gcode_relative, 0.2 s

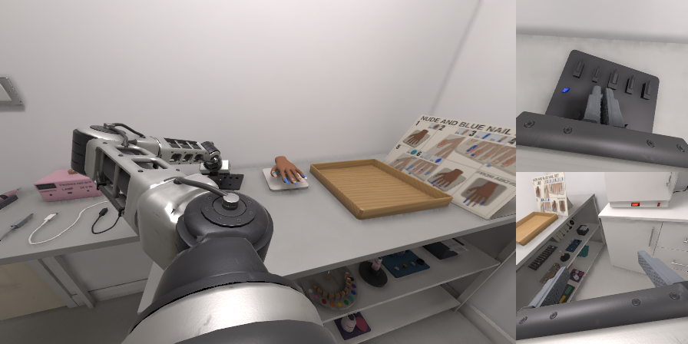R 379 -301 242, 76 49 -42, 55 -84 0, 110. L 34 786 26, 12 61 -78, 98 -19 0, 7. Base. Head 78 27. Camera 59 90 395, 19 87 -45, 98 -21 0

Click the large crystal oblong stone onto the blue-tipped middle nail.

T2 G91 G1 X1.3 Y-0.8 Z17.5 A0.0 B0.0 C0.0 S0.0
